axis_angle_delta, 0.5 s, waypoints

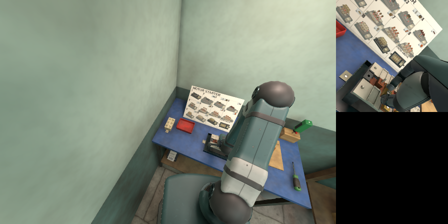R 426 -139 126, 3 -3 -100, 93 -37 4, 3, tips 15 34 124, 16 60 126, 7 45 62. Base. Camera 15 181 956, 62 6 -78, 9 -100 0

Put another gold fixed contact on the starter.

position: -0.1 0.6 -2.0; rotation: 0.65 -0.25 0.72 0.5; gripper: 0.0; thumb: 0.1 1.0 -0.2; index: 0.1 -1.0 -0.3; middle: 0.0 0.0 0.0
base: 0.0 0.0 0.0
